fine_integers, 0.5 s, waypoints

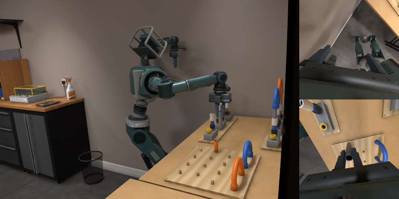R 355 -519 188, -1 -1 -100, 78 -63 0, 20. L 302 269 412, 0 -1 -100, -27 -96 1, 110. Base. Camera -176 -1790 585, 11 97 -21, 99 -13 -8
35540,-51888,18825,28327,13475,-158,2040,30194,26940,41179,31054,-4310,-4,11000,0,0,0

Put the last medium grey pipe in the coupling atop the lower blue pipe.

37296,-36250,24115,28375,13506,-161,40,30192,26945,41179,31048,-4310,3,11000,-10,-14,0
